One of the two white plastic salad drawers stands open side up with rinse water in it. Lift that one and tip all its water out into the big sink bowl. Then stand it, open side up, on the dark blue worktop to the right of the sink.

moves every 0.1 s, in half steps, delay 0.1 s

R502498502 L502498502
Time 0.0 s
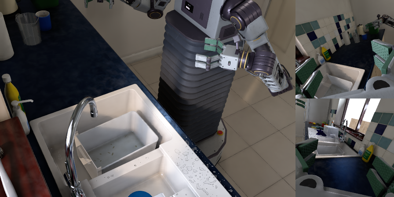C544 R445691616502507400400499498112e523740705 L556669493409511540540502592112e662730523

L494502501490500502500
L484510501475500507500
L470520502454500513500
L457530500436500515500
L451536500424502515500
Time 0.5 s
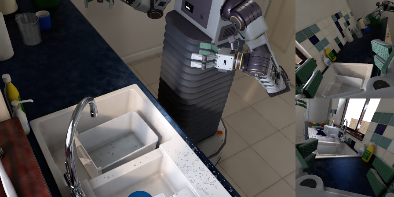C544 R445691616502507400400500498112e523740705 L552672493408513537539522589112e660732522

L447538500416504517500
L447540500414506517497
L449540500413508513500
L451542500413508512500
L451542502412510510500
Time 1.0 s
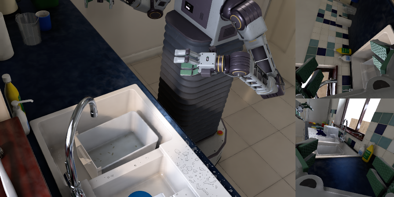C544 R445692616502507400400500498112e523740705 L536685492407524526533588535109e655734521

L451542502410514508500e502488479
L451544502407516506500
L453546501405518505500
L454546503404520501500
L456546503406522499497
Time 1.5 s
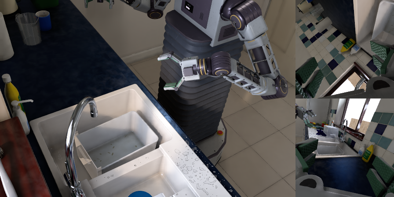C544 R445692616501507400400500498112e523740705 L523696492407534515525587458109e654732516

L458546502405524497500
L458544502405526495500
L460544502406528490500
L462546504408530488500
L464544505411534485500
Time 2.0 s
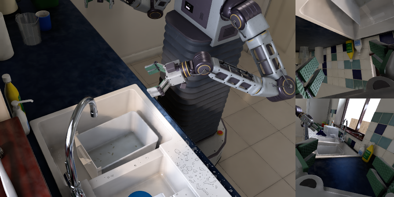C544 R445692616501507400400500498112e523740705 L509709493410544501508518402106e654721502

L466544505411534483497
L470544502413536483500
L472544504416536480500
L475542505420536477500
L475542505419540473500
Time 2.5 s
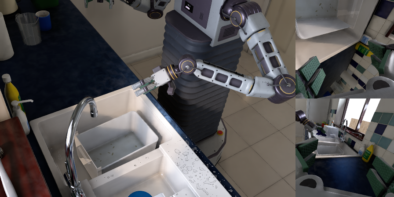C544 R445692616501507400400500498112e523740705 L498723494417554486470435430103e646708487

L475542505419542471500
L475542507420542469497
L477544507422544467500
L477544509423546464500
L481544508425548462500
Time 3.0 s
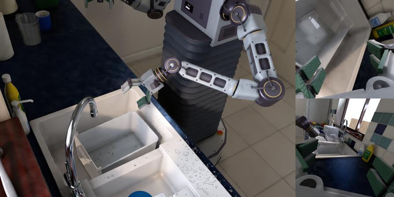C544 R445692616501507400400500498112e523740705 L491736496425561473435425510100e632708481

L483542507429548459500
R502496502 L486538509435544460500
L487534509443540462500
L491528508455536468500
L493522506464528475500
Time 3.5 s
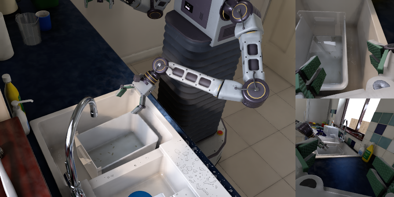C544 R445691616501507400400500498112e523740705 L486748498435566462435478573100e617709480

L496514503474520483500
L498508502485512487500
L501504504493506493500
hold
hold
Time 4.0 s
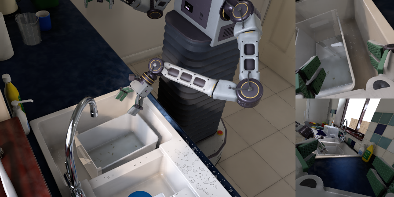C544 R445691616502507400400500498112e523740705 L484751499438567459445500583100e612709480

hold
L504496499
L502498498500500500492
L491512494502500500500
L479530488502500500480
L467548480502500498500
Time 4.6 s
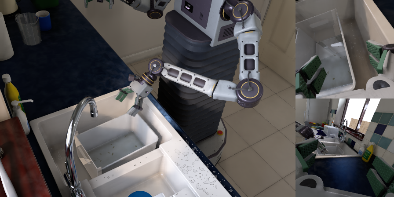C544 R445691616502507400400500498112e523740705 L483753498438567459445500583093e611709480

L460560475502500498483
L460562475502500498500
L467558480502500498478
L476544484
L487528488
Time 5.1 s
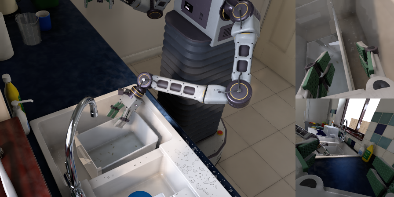C544 R445692616502507400400500498112e523740705 L473769492440570460444500583055e603715485

L495514495
hold
hold
L502496500500500500460
L502498500500500500460
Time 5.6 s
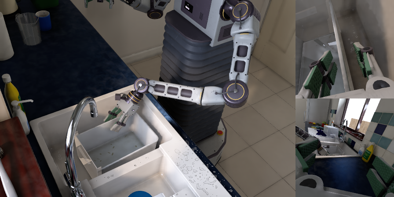C544 R445691616502507400400500498112e523740705 L470773490440569460444500583050e601716486

L502498500500500500460
L502498502500500500470
L502496502
hold
hold
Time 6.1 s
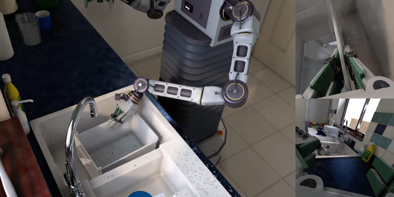C544 R445691616502507400400500498112e523740705 L470773490441570459445502583007e600716486

hold
L499474504
L497448507
L491428508507502503500
L487418507502502502500
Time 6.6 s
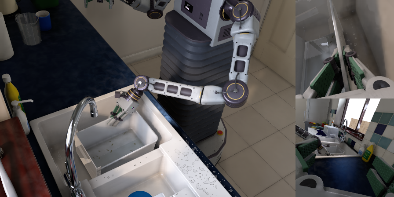C544 R445692616502507400400500498112e523740705 L470770491441570460444501583006e601715485

L479406506496506503500
L477410507496506503500
L481426506498504500500
L487446505498504500500
L492466502
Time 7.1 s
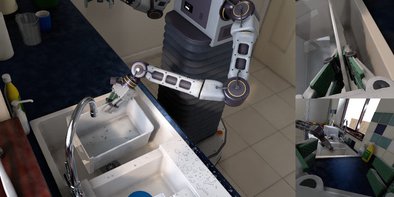C544 R445691616502507400400500498112e523740705 L465750493438571467447493585006e597709482

L500484500
hold
hold
L504492501491500498500
hold
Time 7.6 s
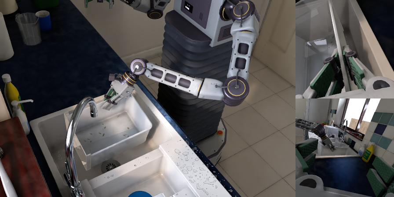C544 R445691616502507400400500498112e523740705 L464745494437571469449492585006e597708481

L504488497494500501500
L505482493504500507500
L509478486510498510500
L514474481518498511500e531498494
L514466479523498514500
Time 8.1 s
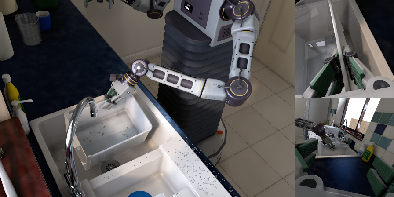C544 R445692616502507400400500498112e523740705 L464744492434570473449485584006e600707480

L514464477522498518500
L514464477522498518500
L514464477524498516500
L512464477526496515500
L514464477526496517500
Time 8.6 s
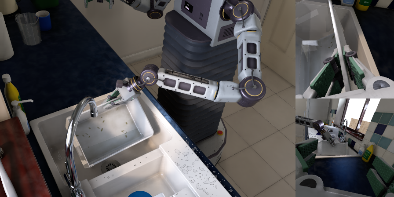C544 R445691616502507400400500498112e523740705 L467736486424565493452453575006e611704478

L514466479526496517500
L514464477524496516500
L514464477526498517500
L514464477526498517500
L514472479526496515500
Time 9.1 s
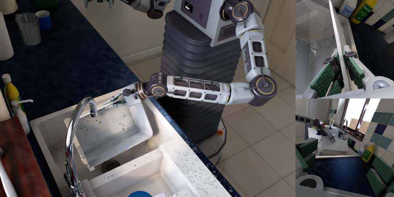C544 R445691616502507400400500498112e523740705 L470728479415552509461426555006e621701476

L512476479524496516500
L513482481523496514500
L511486482521496512500
L511492484519494513500
L511496484519494513500
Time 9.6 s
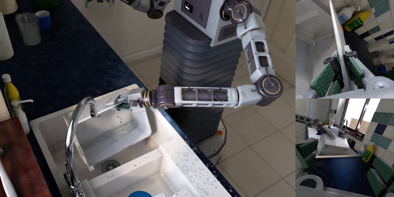C544 R445691616502507400400500498112e523740705 L473724474410539518469412535006e626702477

L511498484520496510500
L511498485521496512500
L511498485519496513500
L511498485519496513500
L509496486519496513500
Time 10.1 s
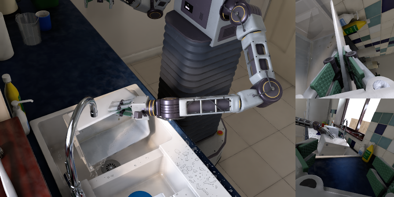C544 R445691616502507400400500498112e523740705 L475725468406525522478403513006e628709481

L510500488518496511500
L509498486518496511500
L510498488519496513500
L509498486519496513500e487550535
L509500486521496512500
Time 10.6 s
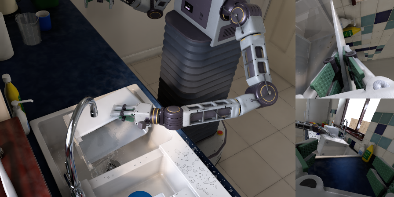C544 R445691616502507400400500498112e523740705 L477725464403513523486401496006e628718488

L509498486521496512500
L509498486519496513500e479544539
L510500488518496511500e477542539
L508500490516496509500
L505498495511498506500
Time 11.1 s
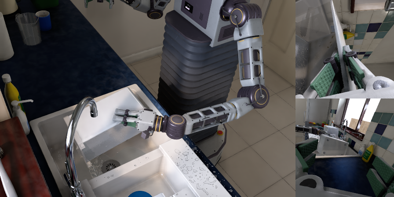C544 R445691616502507400400500498112e523740705 L480726459402499521496403476006e625729497

hold
L502494502503500504500
L502494502503500504500
L502494502505500503500
hold
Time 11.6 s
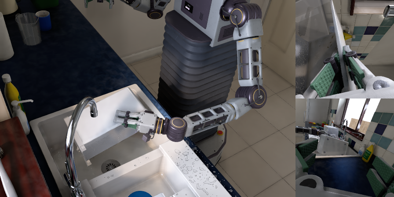C544 R445691616502507400400500498112e523740705 L481727458402496520498404471006e624731499

hold
hold
hold
hold
L503492504
